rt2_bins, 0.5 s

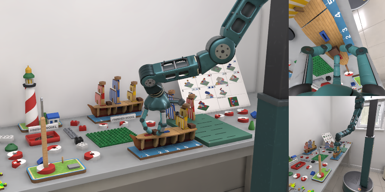R 249 338 843, 4 1 -100, -65 76 -2, 28, tips 0 -25 151, 15 9 150, -21 12 150. Base. Camera -1066 794 1342, 92 -29 -25, -29 -96 1

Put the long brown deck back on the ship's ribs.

0 130 127 143 128 128 130 190 128 125 129 134 132 129 125 130 129 128 128 128
